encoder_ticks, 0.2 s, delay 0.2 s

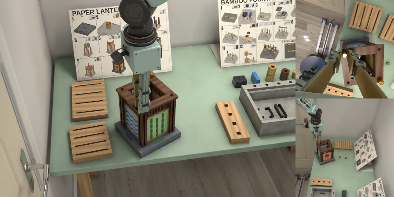R joints 26 30 109 0 40 -37, 662 -312 226, 0 0 -100, 19 -98 0, 20. Torso joints 147. Base. Camera 774 563 1019, -11 -74 -66, -99 16 -1
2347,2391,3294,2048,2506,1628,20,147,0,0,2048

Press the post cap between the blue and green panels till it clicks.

2347,2389,3293,2048,2509,1628,0,147,0,0,2048
